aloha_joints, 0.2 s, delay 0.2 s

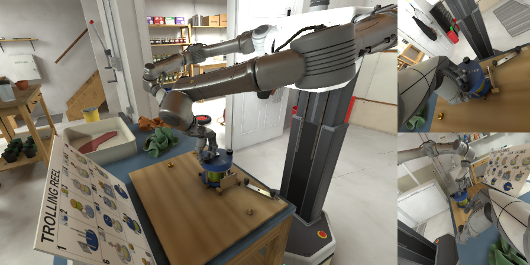R joints 54 66 -61 79 147 -80 -30, 537 -292 212, -71 41 -57, 50 87 0, 21, tips 15 24 122, 17 77 124, 7 47 80, -11 43 71. L joints 79 32 -84 76 124 -81 -102, 594 60 132, 0 1 -100, 90 43 1, 28, tips 15 -29 134, 26 -73 136, 6 -73 135, -11 -43 69. Torso joints 803. Base. Camera 852 558 498, -39 -82 -43, -89 44 -4
[1.383, 0.552, -1.474, 1.323, 2.172, -1.414, -1.784, 0.27, 0.015, -0.029, 0.134, 0.026, -0.073, 0.136, 0.006, -0.073, 0.135, -0.011, -0.043, 0.069, 0.949, 1.152, -1.062, 1.374, 2.571, -1.404, -0.526, 0.21, 0.015, 0.024, 0.122, 0.017, 0.077, 0.124, 0.007, 0.047, 0.080, -0.011, 0.043, 0.071, 0.803, 0.000, 0.000, 0.000]

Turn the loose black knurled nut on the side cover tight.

[1.369, 0.755, -1.539, 1.608, 2.137, -0.891, -1.180, 0.16, 0.016, -0.035, 0.134, 0.026, -0.067, 0.136, 0.007, -0.068, 0.135, -0.011, -0.043, 0.072, 0.948, 1.151, -1.061, 1.371, 2.570, -1.405, -0.528, 0.21, 0.016, 0.024, 0.122, 0.017, 0.077, 0.124, 0.007, 0.047, 0.080, -0.011, 0.044, 0.071, 0.804, 0.000, 0.000, 0.000]
